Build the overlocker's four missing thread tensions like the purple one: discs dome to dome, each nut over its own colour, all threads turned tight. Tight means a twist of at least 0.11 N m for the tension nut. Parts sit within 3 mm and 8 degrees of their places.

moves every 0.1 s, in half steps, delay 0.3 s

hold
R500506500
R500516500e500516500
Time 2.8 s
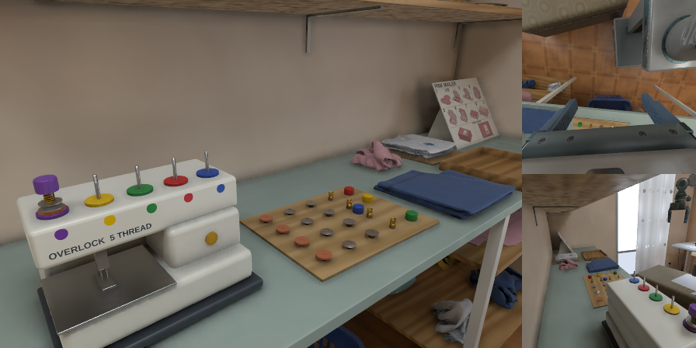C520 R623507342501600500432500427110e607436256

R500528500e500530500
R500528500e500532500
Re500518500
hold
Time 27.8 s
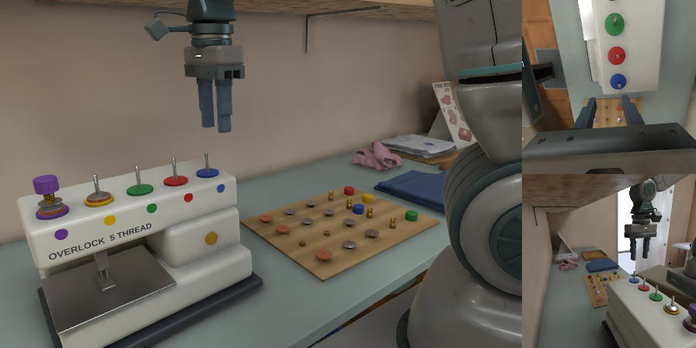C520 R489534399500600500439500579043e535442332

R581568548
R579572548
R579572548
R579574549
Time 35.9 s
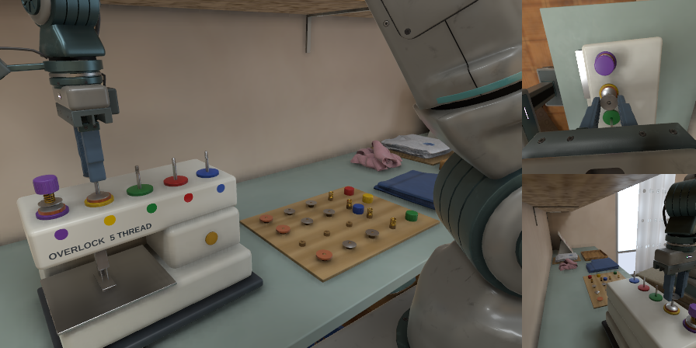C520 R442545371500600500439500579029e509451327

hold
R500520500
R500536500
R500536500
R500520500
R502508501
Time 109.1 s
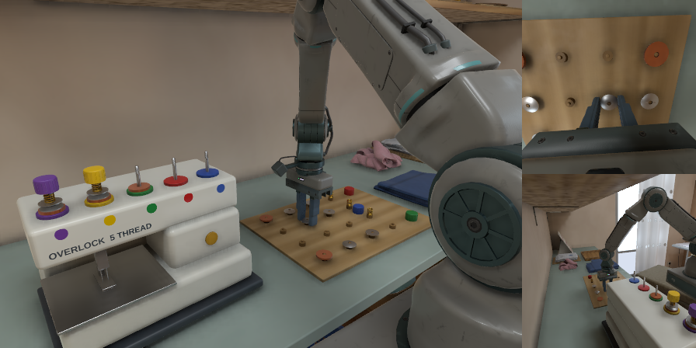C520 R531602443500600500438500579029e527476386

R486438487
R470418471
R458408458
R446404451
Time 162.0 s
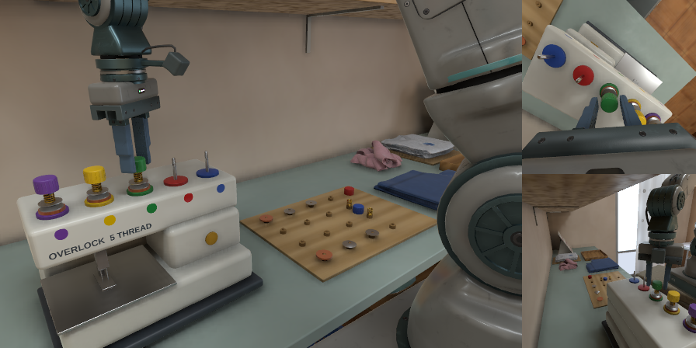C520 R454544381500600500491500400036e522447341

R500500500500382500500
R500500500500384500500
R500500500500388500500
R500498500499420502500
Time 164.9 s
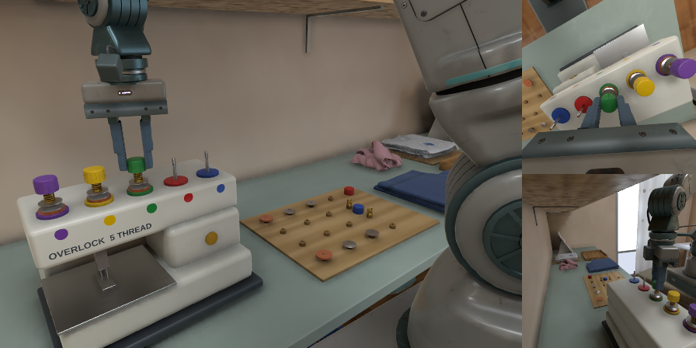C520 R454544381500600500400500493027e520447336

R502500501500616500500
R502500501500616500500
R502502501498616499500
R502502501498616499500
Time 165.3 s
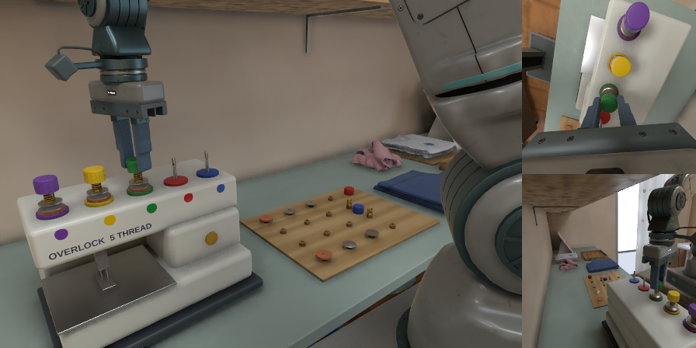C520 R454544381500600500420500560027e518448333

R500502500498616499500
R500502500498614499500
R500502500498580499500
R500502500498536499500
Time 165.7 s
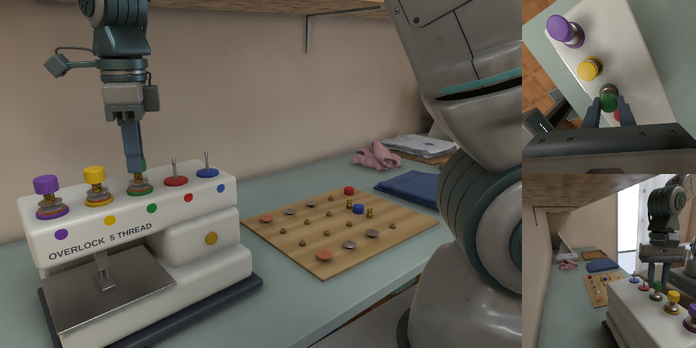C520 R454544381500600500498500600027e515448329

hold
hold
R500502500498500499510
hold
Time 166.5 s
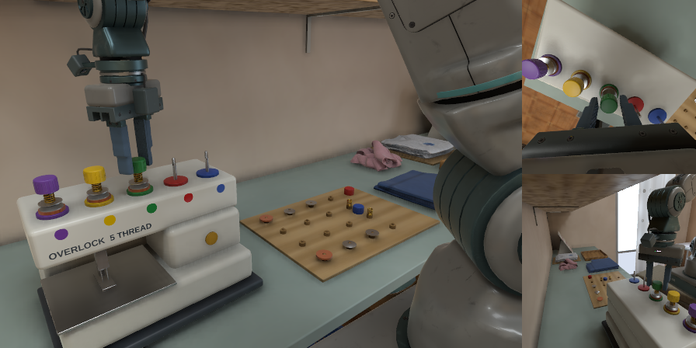C520 R454545381500600500533500594037e513449327

R500498500499420502500
R500500500499392502500
R500500500502384501500
R500500500502384501500
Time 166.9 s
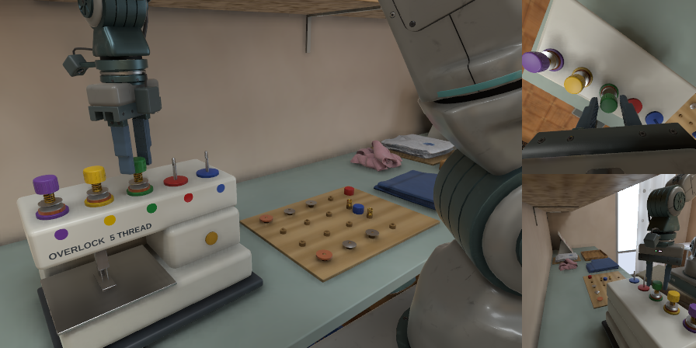C520 R454544381500600500508500600037e514448328

R500500500500384500500
R502500501500384500500
R500500500500384500500
R500498500499384502500
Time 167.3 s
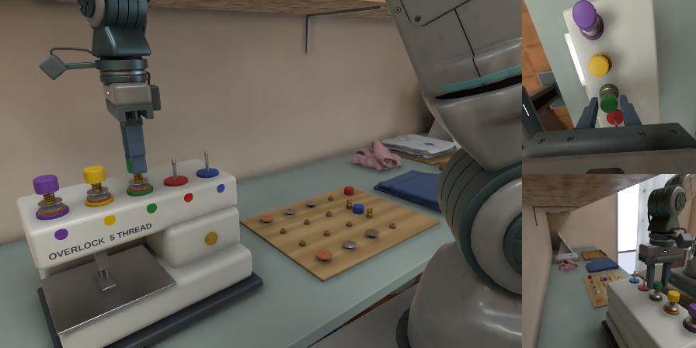C520 R454544381500600500442500581037e516448331

R500500500500384500500
R502500501502384501500
R500500500502384501500
R500500500500384500500
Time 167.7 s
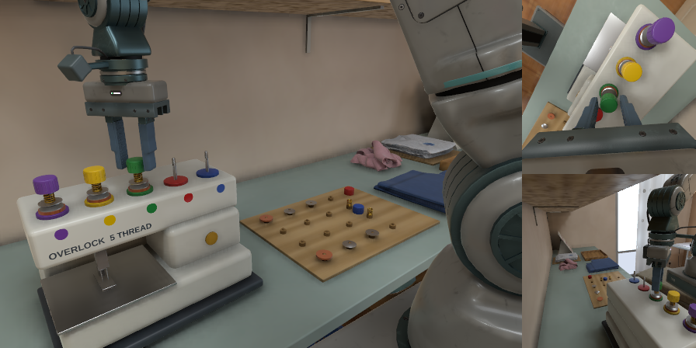C520 R454544381500600500401500514037e519447335

R500500500500384500500
R500500500500384500500
R502500501500384500500
R502500501500384500500
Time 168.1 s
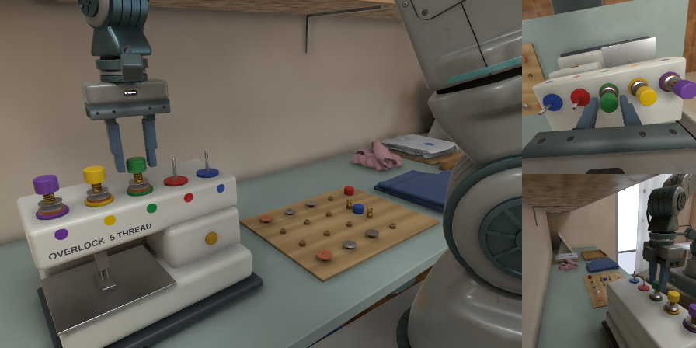C520 R454545381500600500422500438037e521447338

R500500500500384500500
R500500500500384500500
R500500500500382500500
R500500500499382502500e507502508
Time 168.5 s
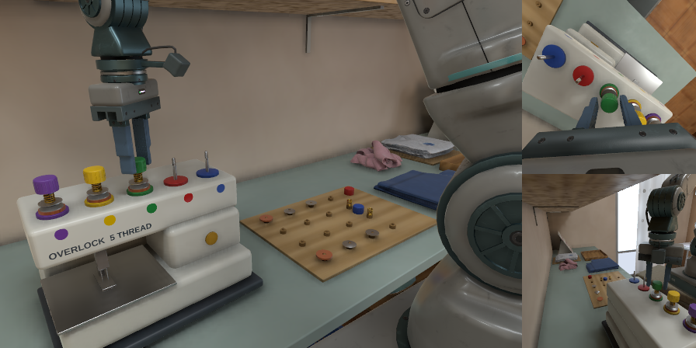C520 R454544381500600500501500400037e523447342

R500500500501384503500
R501498498502384501500
R502498501502388501500
R501500503500420500500
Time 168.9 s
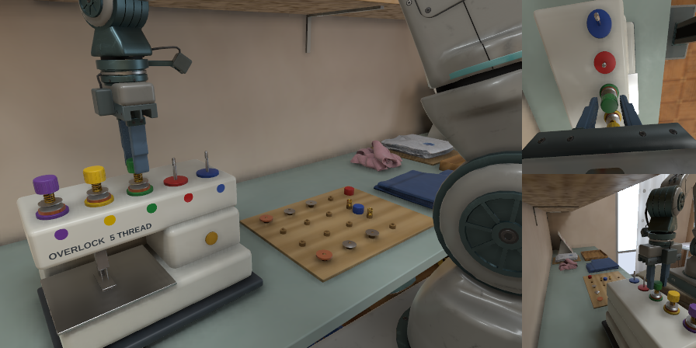C520 R454545381500600500566500425037e524448344

R500502500500464500500
R498500499500492500500
R501498498500500500481
hold
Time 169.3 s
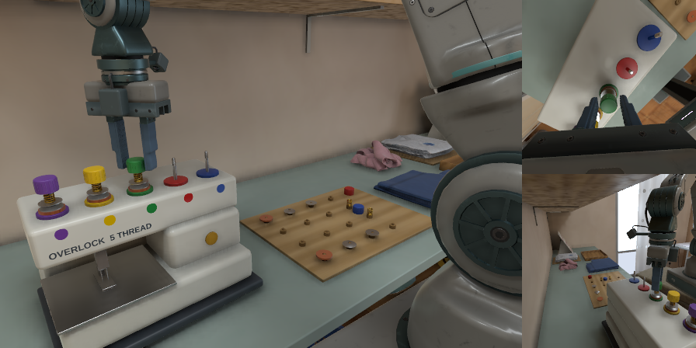C520 R454544381500600500598500481037e526448346

R502500501
hold
R500500500500502500500
R500500500500536500500
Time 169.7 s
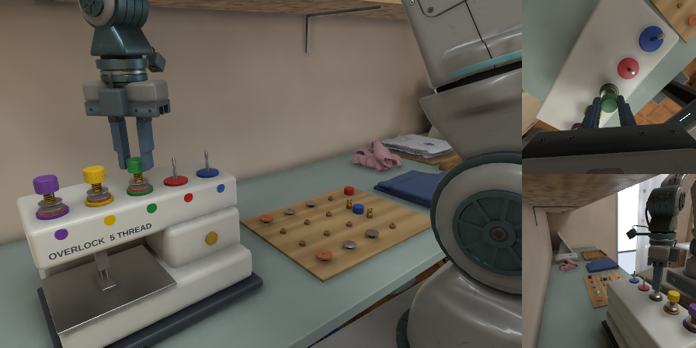C520 R454544381500600500598500481027e526448346

R500500500500580500500
R500500500500608500500
R500500500498616499500
R500500500498616499500
R500500500498616499500
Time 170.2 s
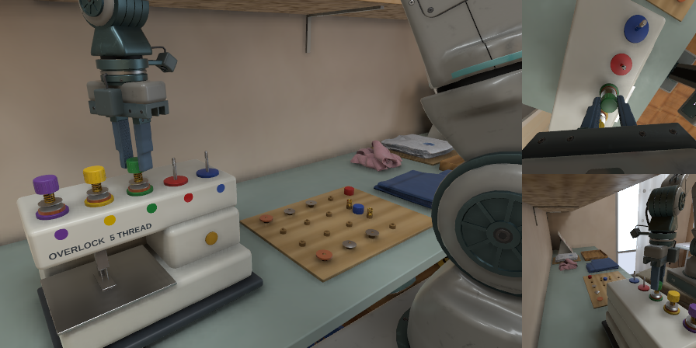C520 R454544381500600500586500449027e525448345

R500500500498616499500
R500502500498616499500
R500502500498616499500
R500502500498618499500
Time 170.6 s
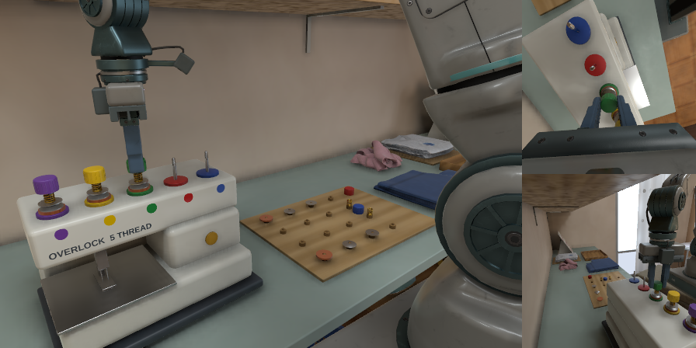C520 R454544381500600501512501401027e523447341

R500502500497618501500
R500502500497616501500
R500502500497616501500
R500502500497616501500
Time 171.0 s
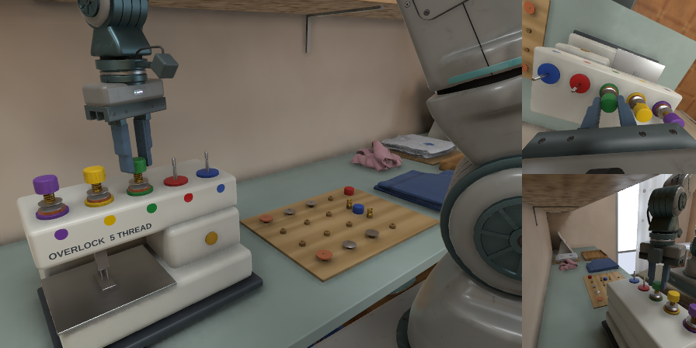C520 R454544381500600501436501423027e521447338

R500502500497616501500
R500502500497616501500
R500502500497616501500
R500502500500616500500
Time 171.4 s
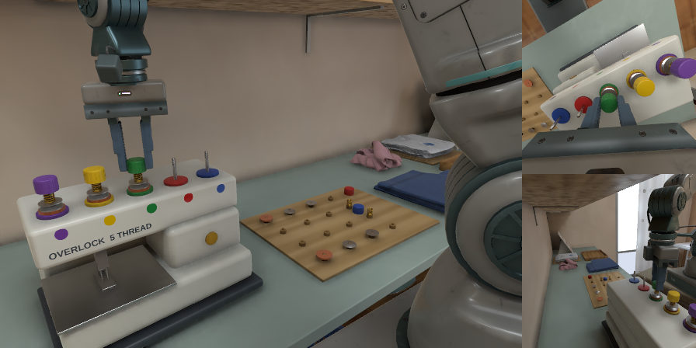C520 R454544381500600501402500483027e520447336

R500502500500616500500
R502502501500616500500
R502502501498616499500
R502502501498616499500
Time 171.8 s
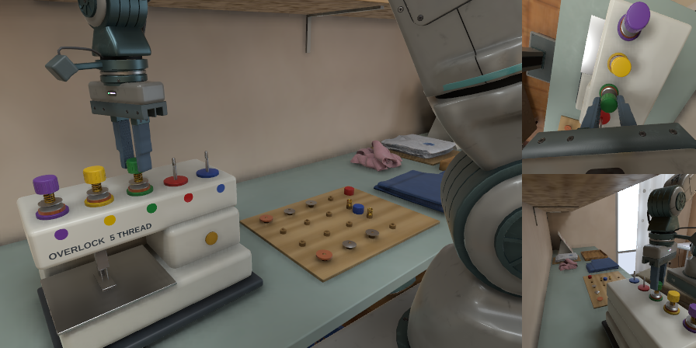C520 R454544381500600500419500559027e518448333

R500502500498618499500e481506478
R500502500498614499500
R500502500498580499500
R500502500498536499500
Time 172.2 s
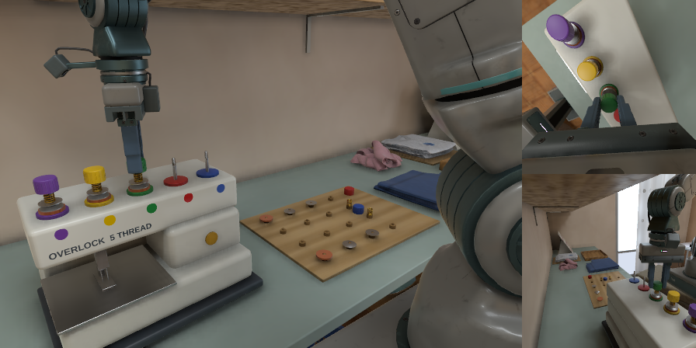C520 R454544381500600500498500600027e515448329

hold
hold
R500502500498500499510
R500502500498500499509
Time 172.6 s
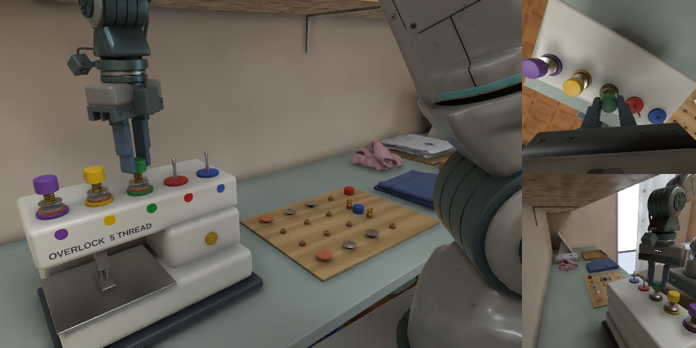C520 R454544381500600501533500594027e513449327

R500502500500496500500
R500500500500462500500
R501498498500420500500
R502498501500392500500
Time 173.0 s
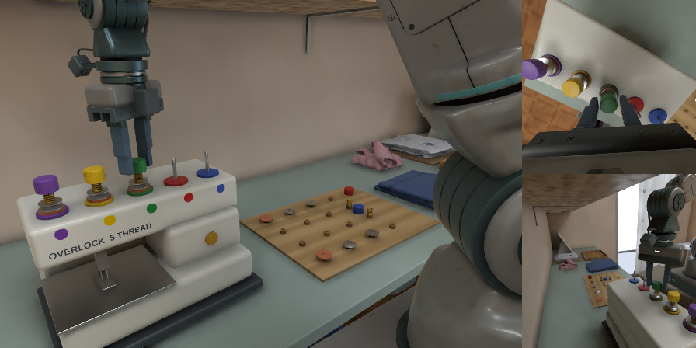C520 R454545381500600500534500594036e513449327

R502500501500384500500
R502500501500382500500
R500500500499384502500
R500498500499384502500
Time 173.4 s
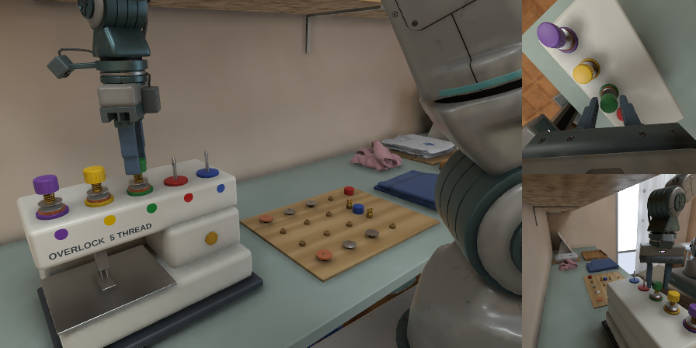C520 R454545381500600500479500598036e515449329

R500500500500384500500
R500500500502384501500
R500500500502384501500
R502498501500384500500
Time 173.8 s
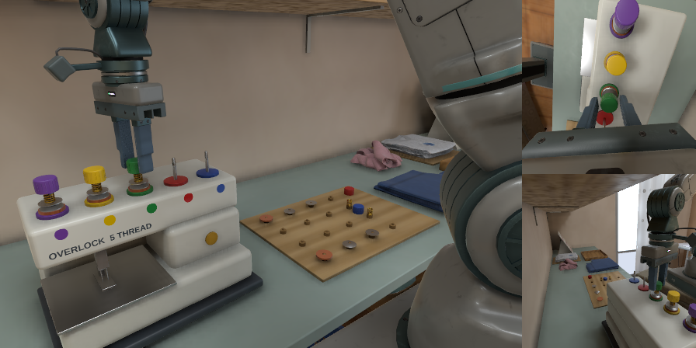C520 R454545381500600500414500552036e517448333

R500500500500384500500
R500502500500384500500
R500500500500384500500
R500498500500384500500
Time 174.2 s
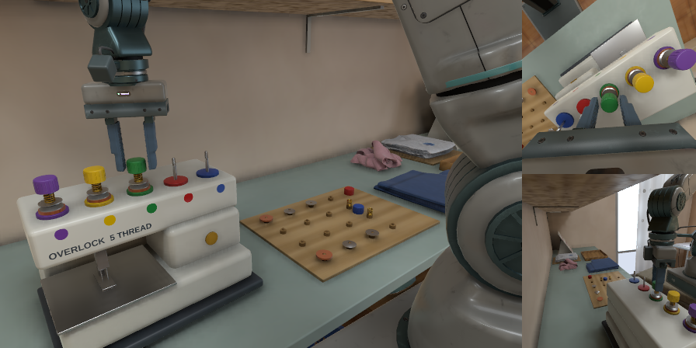C520 R454545381500600500404500474036e520448336

R500500500500384500500
R500500500500384500500
R500500500500384500500
R500500500499384502500
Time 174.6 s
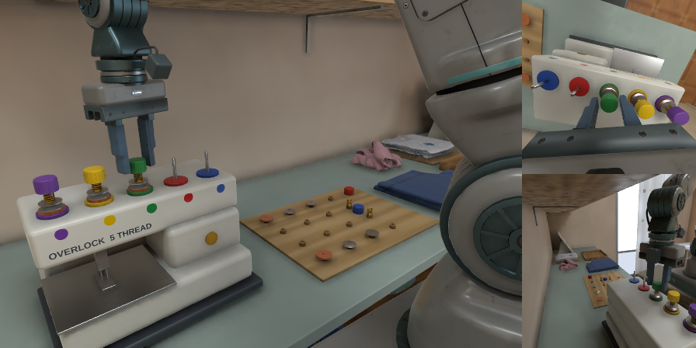C520 R454545381500600500452500412036e522448339

R502500501499382502500
R502500501502384501500
R500500500502384501500
R498500499500384500500
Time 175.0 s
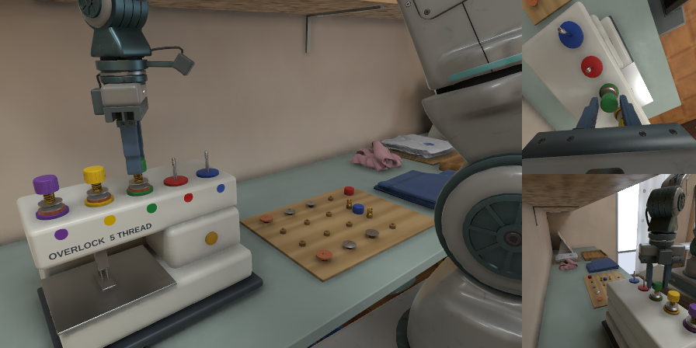C520 R454545381500600500531500405036e523448342

R500500500500386500500
R502500501500420500500
R501500498500464500500
R500500500500492500500
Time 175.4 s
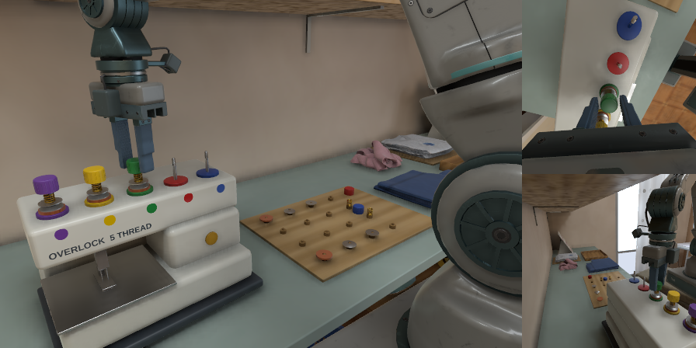C520 R454545381500600500590500457036e525448346

R500500500500500500482
hold
hold
hold
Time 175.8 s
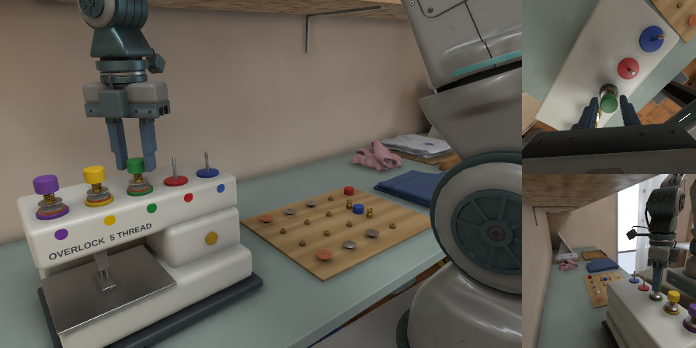C520 R454545381500600500598500482034e526448347

R500500500500502500500
R500500500500536500500
R500500500500578500500
R500500500500608500500
R500500500500614500500
R500500500500616500500
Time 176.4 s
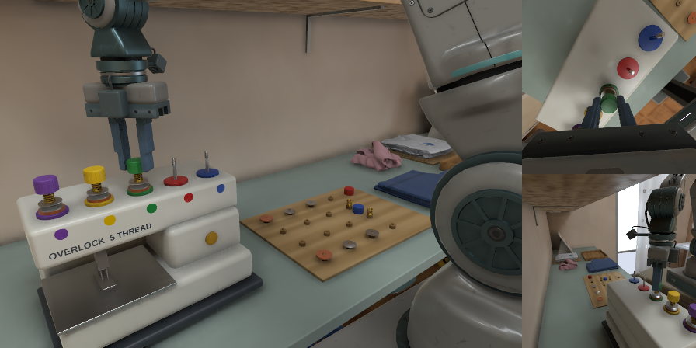C520 R454545381500600500594500466027e526448346

R500500500500614500500
R500500500500614500500e486498478
R500500500498616499500
R500500500498616499500
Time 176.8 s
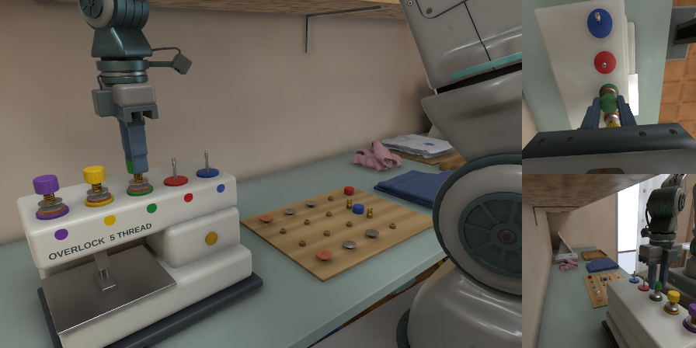C520 R454545381500600500542500409027e524448343

R500500500498616499500
R499500502498614499500
R499500502498614499500
R499500502498616499500
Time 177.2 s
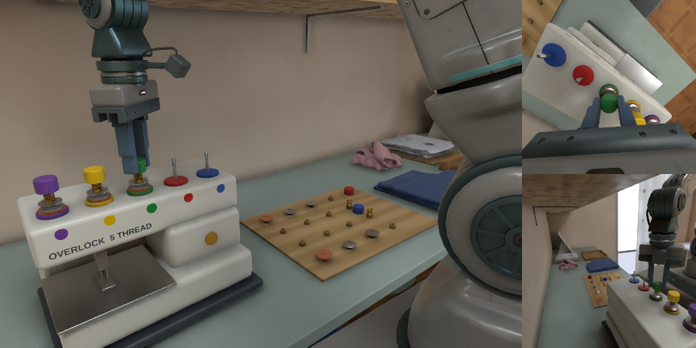C520 R454545381500600500464500407027e522447339

R499500502500616500500
R499500502500616500500
R499500502500614500500
R499500502500614500500
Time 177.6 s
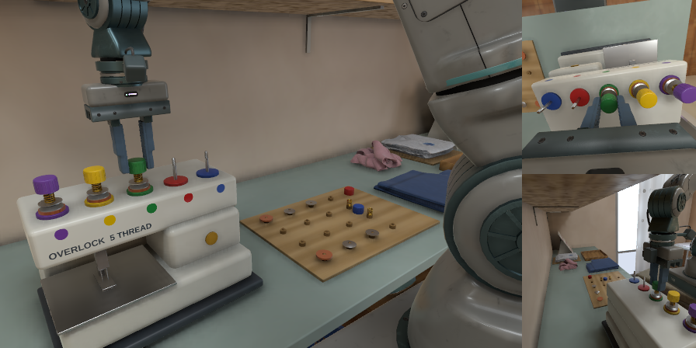C520 R454545381500600500408500461027e520448336

R501500503500614500500
R501500503498616499500
R501500503498616499500
R502500501498616499500
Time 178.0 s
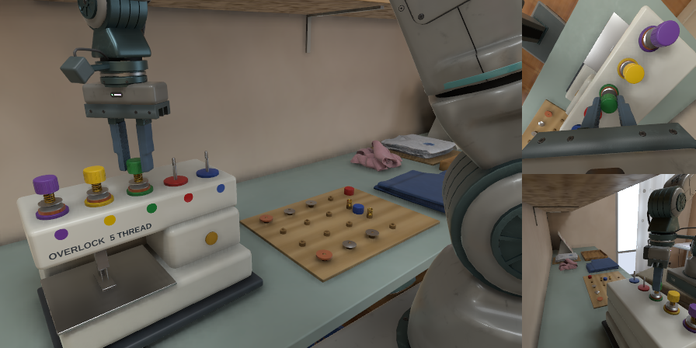C520 R454545381500600500408500538027e518448333

R502500501498614499500
R502500501498592499500
R502500501498566499500
R502500501498548499500
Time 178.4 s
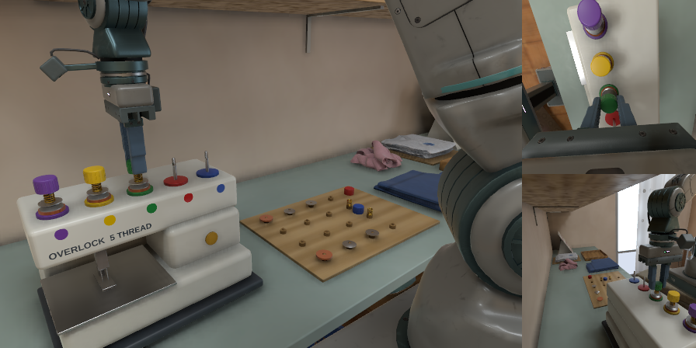C520 R454545381500600500464500593027e516448330

R502500501498544499500
R502500501498542499500
R502500501498542499500
R502500501498530499500
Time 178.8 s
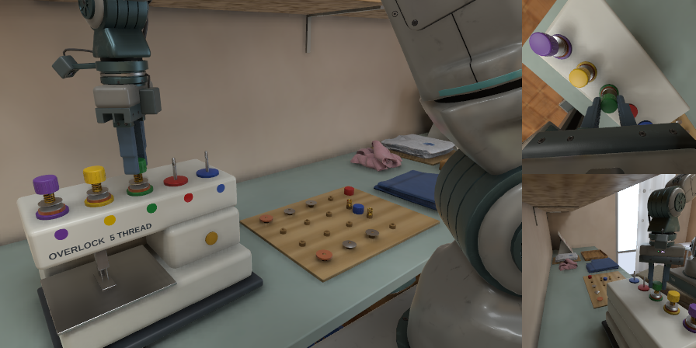C520 R454545381500600500505500600027e515448329

hold
hold
R502500501498500499513
hold
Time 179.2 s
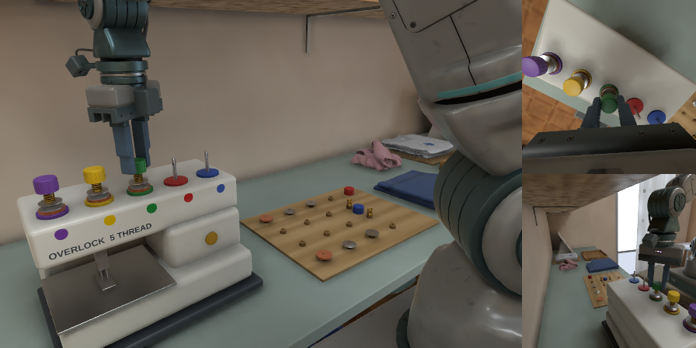C520 R454545381500600500532500595027e514449327

hold
hold
hold
R498488499
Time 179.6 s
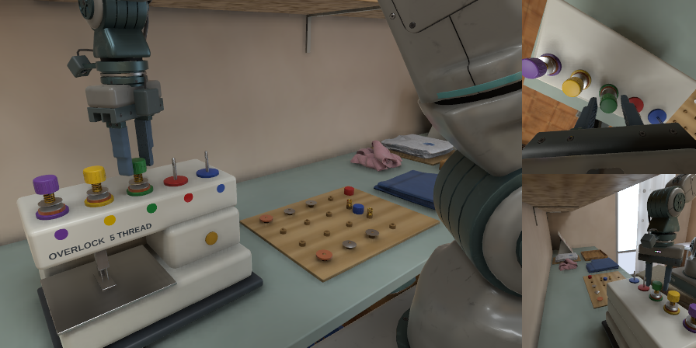C520 R454545381500600500533500595040e514449328

R500474500
R514458509502494501500
R530450521502486501507
R555452539500478500500
R575464552500474500500
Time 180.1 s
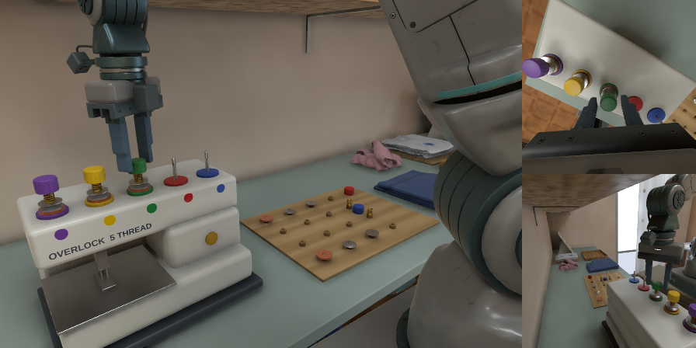C520 R454543381500600500532500595040e514449327

R590480563500472500500
R593490565500472500500
R593498567500474500500
R588506567500474500500
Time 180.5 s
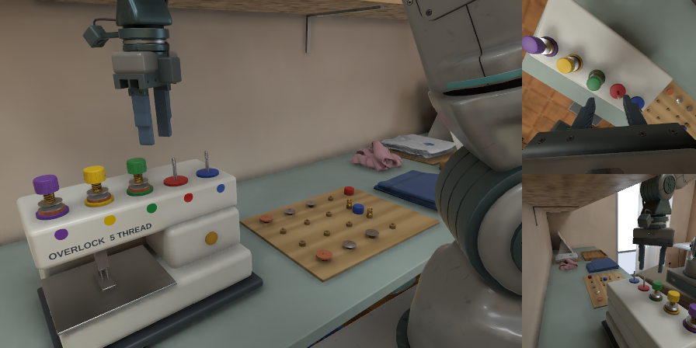C520 R464534388500600500520500598047e522445329

R584522567500474500500
R577538566500472500500
R563560564501472498500
R546576563501472498500e464526549
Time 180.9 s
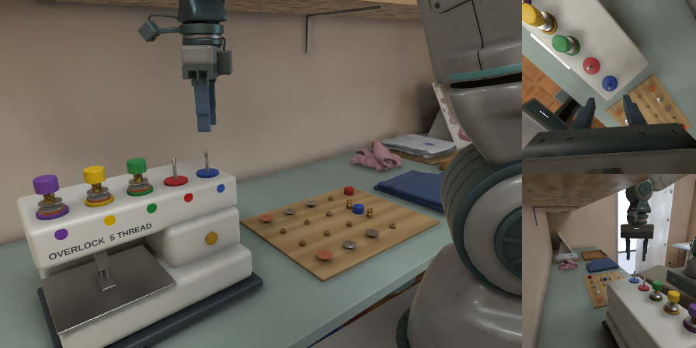C520 R485533403500600500498500600047e529443334

R531586563500474500500e455534559
R524590564502474501500
R522590563502474501500
R518592561502474501500
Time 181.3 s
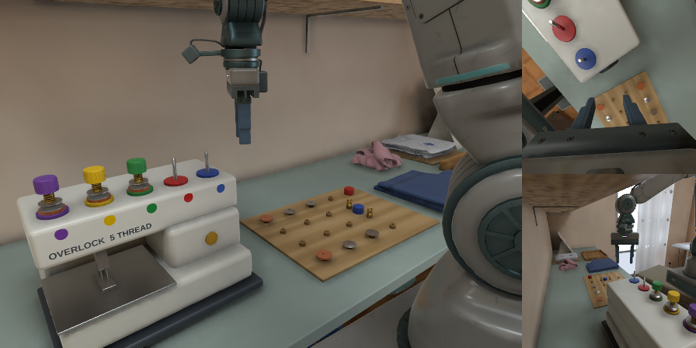C520 R496544414500600500481500598047e526446341

R516592560500476500500
R516594560500476500500
R516594560502474501500
R516592560502474501500
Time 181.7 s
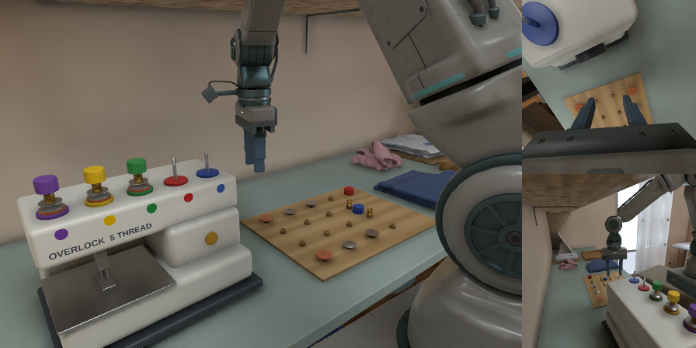C520 R500565428500600500462500592047e517458359

R514582555502478501500
R512570545502482501500
R509552533502486501500
R507536523500490500500
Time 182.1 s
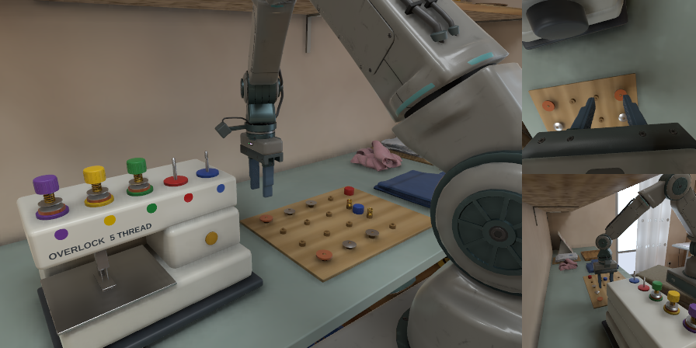C520 R504583440500600499446501584047e515470375

R503520512500494500500
hold
hold
R500498500
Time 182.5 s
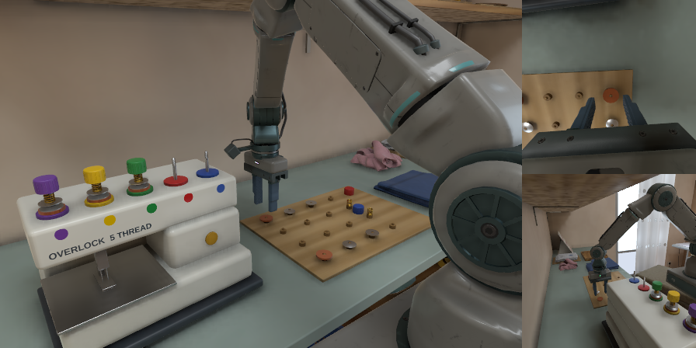C520 R505593446500600500439500579047e516476381

hold
R500508500
R502530501
R502544501
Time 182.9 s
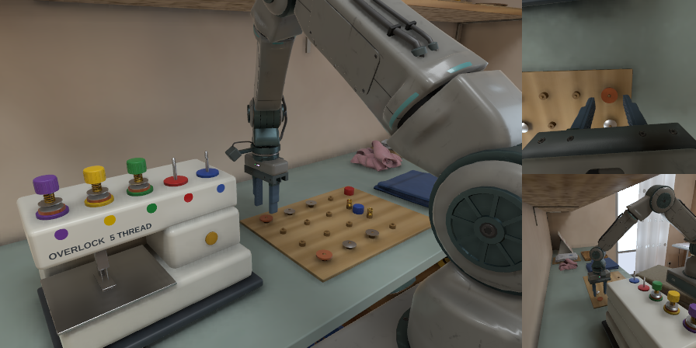C520 R506594447500600500438500579047e516477381

R502540501
R500522500
hold
hold
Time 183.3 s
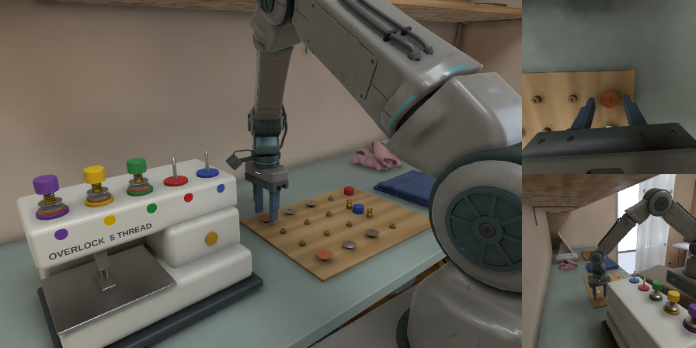C520 R506600447500600500438500579047e515480383

R502500501500500500477
hold
hold
hold
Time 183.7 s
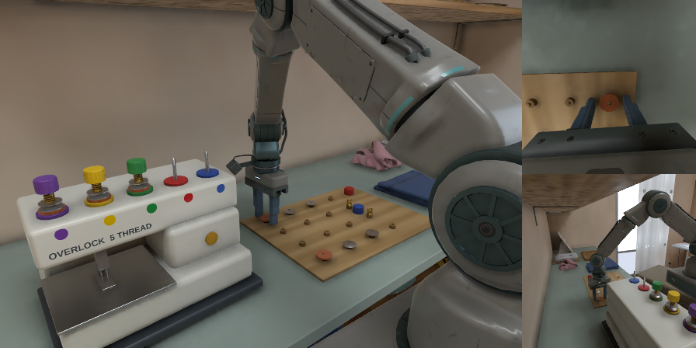C520 R506602447500600500438500579045e515481384

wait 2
R500490500
R498480499
R498460495
R496444485
R491422472
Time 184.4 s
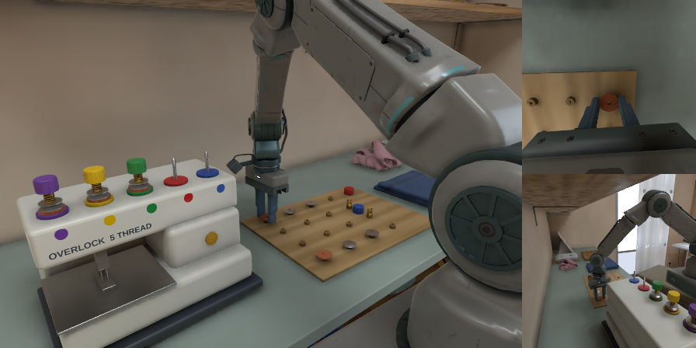C520 R506601447500600500438500579032e515481384

R486410458
R483404446
R483406441
R480410438
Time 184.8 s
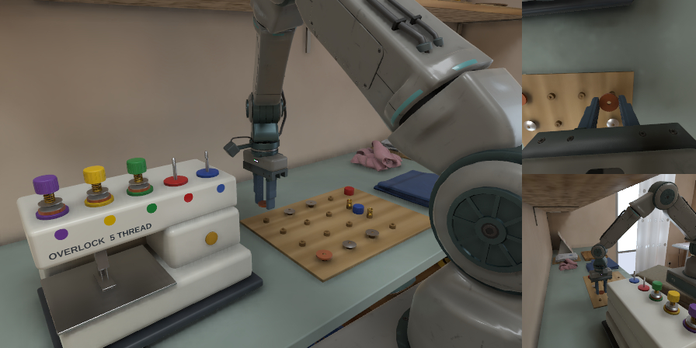C520 R505588443500600500438500579032e516474379

R480412438
R478410437
R478410437
R478412437
